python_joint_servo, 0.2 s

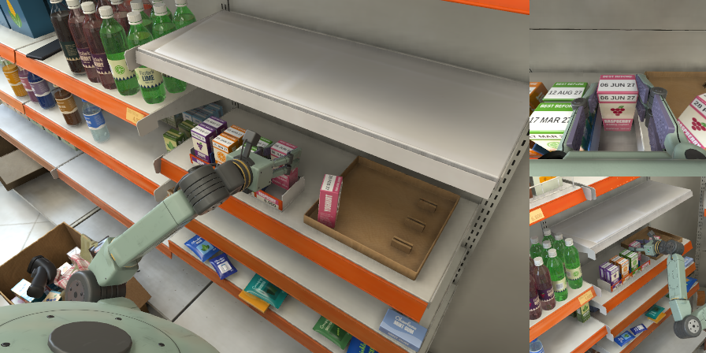R joints -61 86 42 125 110 73 -37, 740 -41 876, 87 -40 -29, -42 -91 0, 51. Torso joints 281. Base. Camera 70 -172 1417, 72 19 -67, 22 -97 -4
arm.servo_j([-1.057, 1.501, 0.730, 2.187, 1.917, 1.273, -0.647])
arm.gripper.move(0.051)
torso.move(0.281)
base.move(0.000, 0.000, 0.000)

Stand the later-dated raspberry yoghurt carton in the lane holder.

arm.servo_j([-1.067, 1.473, 0.750, 2.215, 1.940, 1.265, -0.653])
arm.gripper.move(0.049)
